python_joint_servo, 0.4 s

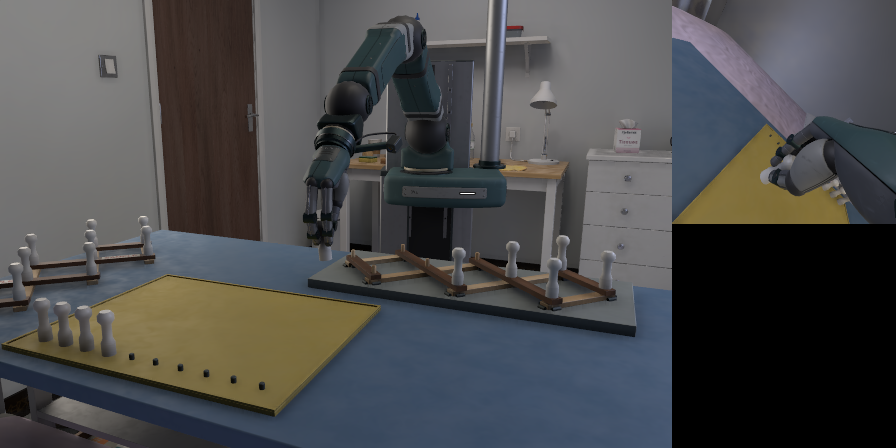R joints 11 46 71 17 0, 796 -131 924, 15 -3 -99, 97 -20 15, 4, tips 15 36 124, 24 53 125, 6 56 125. Torso joints 549. Base. Camera 1603 29 1127, -96 -17 -22, -17 98 -1
arm.servo_j([0.197, 0.803, 1.242, 0.297, 0.004])
arm.gripper.move(0.004)
arm.move_thumb(0.015, 0.036, 0.124)
arm.move_index(0.024, 0.053, 0.125)
arm.move_middle(0.006, 0.056, 0.125)
torso.move(0.549)
base.move(0.000, 0.000, 0.000)

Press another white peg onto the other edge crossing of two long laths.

arm.servo_j([0.196, 0.803, 1.242, 0.296, 0.004])
arm.gripper.move(0.000)
arm.move_thumb(0.015, 0.047, 0.121)
arm.move_index(0.023, 0.049, 0.123)
arm.move_middle(0.006, 0.050, 0.122)
base.move(-0.113, -0.009, 0.159)
